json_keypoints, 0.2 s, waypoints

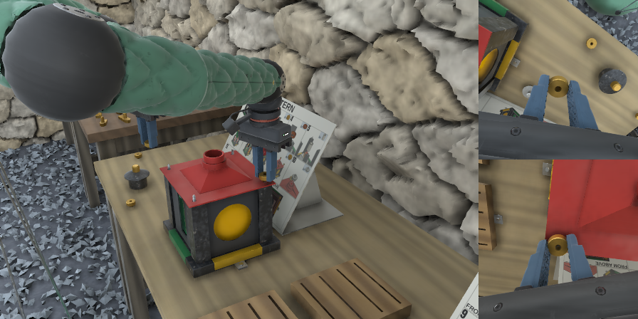R 691 -450 198, 0 0 -100, -35 94 0, 23. L 515 -162 211, 0 1 -100, -32 95 1, 25. Camera 250 -1220 660, 40 81 -43, 89 -46 -4
{"right": {"points": [690.5, -449.9, 318.4, 698.3, -470.1, 198.4, 683.2, -429.8, 198.3]}, "left": {"points": [515.5, -163.4, 330.9, 508.2, -141.2, 211.1, 522.5, -183.4, 210.7]}}

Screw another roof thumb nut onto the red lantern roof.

{"right": {"points": [690.6, -450.5, 316.3, 694.3, -459.8, 196.3, 687.3, -441.1, 196.3]}, "left": {"points": [519.6, -205.1, 347.4, 514.7, -195.9, 227.5, 524.2, -213.9, 227.4]}}
